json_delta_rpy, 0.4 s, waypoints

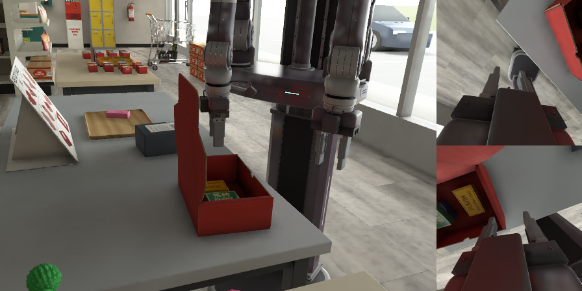R 351 -48 125, -9 -3 -100, -71 -70 9, 59. L 350 271 141, 0 0 -100, 1 -100 0, 40. Base. Camera 1186 529 472, -78 -53 -34, -58 82 4

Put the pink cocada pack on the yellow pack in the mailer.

{"right": {"position": {"x": -58.8, "y": -132.5, "z": -0.9}, "rotation": {"roll": -1.1, "pitch": 1.0, "yaw": -2.4}}, "left": {"position": {"x": 0.0, "y": -0.3, "z": 0.1}, "rotation": {"roll": 0.1, "pitch": -0.1, "yaw": 0.0}}, "base": {"forward": 0.0, "left": -0.1, "turn_left": 0.0}}
